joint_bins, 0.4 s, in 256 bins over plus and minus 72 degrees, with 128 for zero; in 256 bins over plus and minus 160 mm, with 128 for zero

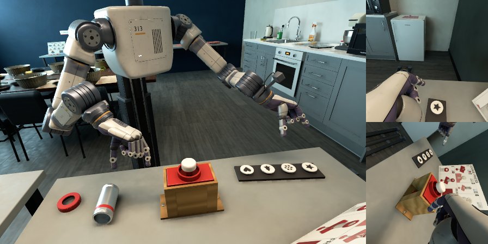R joints -7 31 11 128 49 -81 -45, 437 -302 163, 26 -20 -94, 60 80 0, 55, tips 15 -1 125, 15 94 125, 7 44 74, -10 40 66, -22 39 59. L joints 43 21 -49 87 -5 -90 127, 686 191 169, 58 -16 -80, -26 -97 0, 72, tips 15 12 123, 15 -106 124, 6 -43 74, -10 -40 66, -21 -39 60. Torso joints 742. Base. Camera 874 -459 509, -69 56 -46, 66 75 -6

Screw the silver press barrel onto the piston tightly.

90 120 145 130 131 161 96 146 128 128 128 128 128 128 128 128 128 128 128 128 128 128 128 128 128 128 128 128 128 128 190 128 128 128 128 128 128 128 128 128 128 128 128 128 128 128 128 128 128 128
